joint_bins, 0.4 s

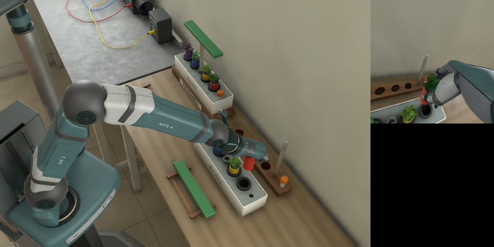R joints -47 23 105 10 34, 455 470 214, -13 35 -93, 94 35 0, 28, tips 16 25 124, 21 67 126, 4 69 125. Torso joints 666. Base. Camera 661 -203 1154, -37 54 -76, 82 57 0

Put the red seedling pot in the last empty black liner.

133 138 145 101 126 35 128 128 128 128 128 128 128 128 128 128 128 128 128
